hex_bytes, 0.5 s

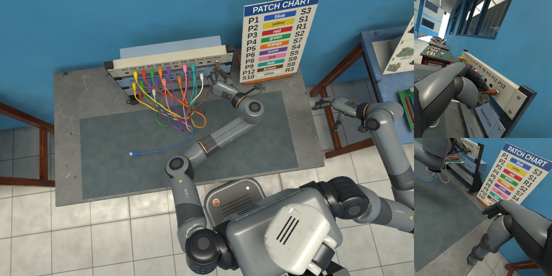R 481 972 298, -24 95 -18, -56 2 83, 96, tips 17 -13 122, 29 106 123, 6 107 125, -18 107 121. L 41 908 468, -16 38 91, 96 27 6, 6, tips 17 -34 123, 24 -57 125, 6 -57 125, -13 -40 67. Base. Camera 1196, 0 98 21, 100 0 0

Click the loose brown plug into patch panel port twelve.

80080080080080080000080080080080080080080080080080080080080A7FF816800800800FFD8017B88028097DD7FB80085C803800800800800800800
